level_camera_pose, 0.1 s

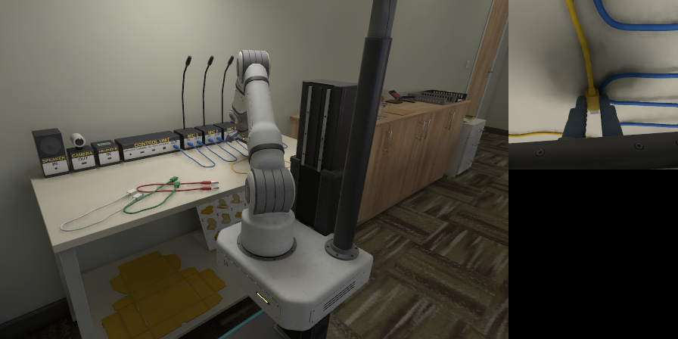R 18 481 1344, 33 91 27, -61 -1 80, 15. Base. Camera 1301, 1 38 92, 100 -3 0
R504620586533591527439499580015 B500500500

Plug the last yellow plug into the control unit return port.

R505620586533591526439499579000
